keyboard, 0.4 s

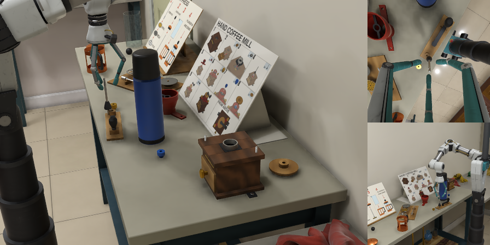R -285 607 1486, 0 100 -1, -98 0 -19, 47, tips 0 -30 199, 26 15 199, -26 15 199. Base. Camera 733, -2 46 89, 100 4 0

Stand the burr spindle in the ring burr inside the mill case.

> d1 f34 x1
